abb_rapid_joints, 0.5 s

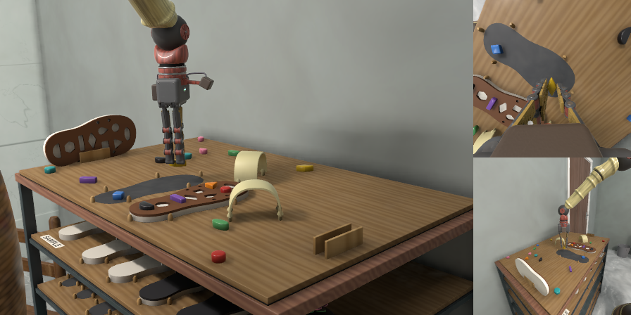R joints -17 35 42 54 0 48 -105, 701 208 82, 1 1 -100, 85 52 1, 21. Torso joints 346. Base. Camera -96 -752 369, 70 67 -24, 69 -72 -3
MoveAbsJ [-17.0,35.3,42.1,54.2,0.4,47.5,-104.9], vmax, fine, tool0;
g_MoveTo 20.8;
Set_torso [345.8];
Set_base [0.0,0.0,0.0];

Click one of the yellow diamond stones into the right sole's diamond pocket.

MoveAbsJ [-11.4,24.9,48.1,65.0,0.0,41.7,-89.5], vmax, fine, tool0;
g_MoveTo 10.9;
